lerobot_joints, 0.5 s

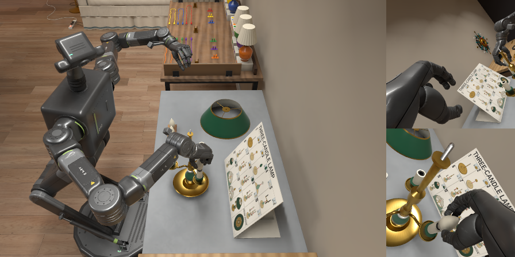R joints 93 43 -85 105 80 -58 17, 505 -91 241, 1 0 -100, 68 73 0, 24, tips 14 28 124, 24 67 125, 6 66 125, -10 41 57, -22 41 52. L joints 104 111 -89 115 159 -47 -67, 363 373 395, 48 -52 -70, -48 51 -71, 40, tips 15 -19 125, 23 -74 126, 6 -74 125, -10 -40 66, -21 -39 60. Torso joints 258. Base. Camera 612 -890 1197, -12 72 -69, 99 16 0
{"right_j1.pos": 93.1, "right_j2.pos": 43.3, "right_j3.pos": -85.2, "right_j4.pos": 104.8, "right_j5.pos": 80.0, "right_j6.pos": -58.3, "right_j7.pos": 16.8, "right_grip.pos": 25, "right_thumb_x.pos": 13.8, "right_thumb_y.pos": 27.5, "right_thumb_z.pos": 123.9, "right_index_x.pos": 23.8, "right_index_y.pos": 66.8, "right_index_z.pos": 125.2, "right_middle_x.pos": 6.4, "right_middle_y.pos": 66.0, "right_middle_z.pos": 124.8, "right_ring_x.pos": -9.5, "right_ring_y.pos": 40.9, "right_ring_z.pos": 57.3, "right_little_x.pos": -21.6, "right_little_y.pos": 41.1, "right_little_z.pos": 51.8, "left_j1.pos": 104.0, "left_j2.pos": 111.1, "left_j3.pos": -88.5, "left_j4.pos": 114.6, "left_j5.pos": 159.4, "left_j6.pos": -47.2, "left_j7.pos": -66.7, "left_grip.pos": 41, "left_thumb_x.pos": 14.9, "left_thumb_y.pos": -19.4, "left_thumb_z.pos": 124.7, "left_index_x.pos": 23.3, "left_index_y.pos": -74.2, "left_index_z.pos": 125.9, "left_middle_x.pos": 6.3, "left_middle_y.pos": -74.0, "left_middle_z.pos": 125.5, "left_ring_x.pos": -9.7, "left_ring_y.pos": -40.2, "left_ring_z.pos": 66.2, "left_little_x.pos": -21.0, "left_little_y.pos": -39.3, "left_little_z.pos": 59.7, "t1.pos": 258.4, "forward.pos": 0.0, "left.pos": 0.0, "turn_left.pos": 0.0}

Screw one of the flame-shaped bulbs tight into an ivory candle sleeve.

{"right_j1.pos": 95.2, "right_j2.pos": 31.9, "right_j3.pos": -87.8, "right_j4.pos": 110.2, "right_j5.pos": 55.2, "right_j6.pos": -90.3, "right_j7.pos": 86.1, "right_grip.pos": 10, "right_thumb_x.pos": 17.8, "right_thumb_y.pos": 34.5, "right_thumb_z.pos": 122.9, "right_index_x.pos": 23.0, "right_index_y.pos": 62.1, "right_index_z.pos": 124.0, "right_middle_x.pos": 6.4, "right_middle_y.pos": 61.5, "right_middle_z.pos": 123.4, "right_ring_x.pos": -10.5, "right_ring_y.pos": 41.8, "right_ring_z.pos": 56.6, "right_little_x.pos": -21.4, "right_little_y.pos": 41.5, "right_little_z.pos": 51.0, "left_j1.pos": 104.0, "left_j2.pos": 111.1, "left_j3.pos": -88.5, "left_j4.pos": 114.5, "left_j5.pos": 159.4, "left_j6.pos": -47.2, "left_j7.pos": -66.8, "left_grip.pos": 41, "left_thumb_x.pos": 15.1, "left_thumb_y.pos": -19.7, "left_thumb_z.pos": 124.7, "left_index_x.pos": 23.3, "left_index_y.pos": -73.7, "left_index_z.pos": 125.9, "left_middle_x.pos": 6.3, "left_middle_y.pos": -74.1, "left_middle_z.pos": 125.4, "left_ring_x.pos": -9.8, "left_ring_y.pos": -40.8, "left_ring_z.pos": 65.5, "left_little_x.pos": -21.7, "left_little_y.pos": -39.3, "left_little_z.pos": 59.2, "t1.pos": 258.3, "forward.pos": 0.1, "left.pos": 0.0, "turn_left.pos": 0.0}
